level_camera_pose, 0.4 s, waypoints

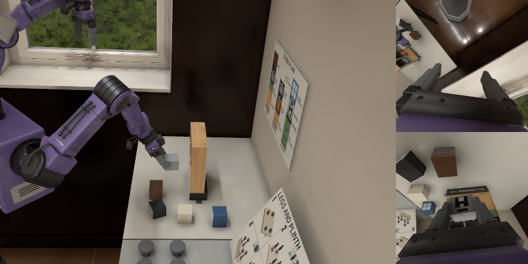R -86 911 1280, 49 86 9, -17 -1 98, 56. L -432 505 1534, 0 100 0, -74 0 67, 94. Base. Camera 1069, 3 51 86, 100 -5 0
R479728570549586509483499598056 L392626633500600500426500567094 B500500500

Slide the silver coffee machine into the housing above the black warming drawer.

R488720562549587509481500598046
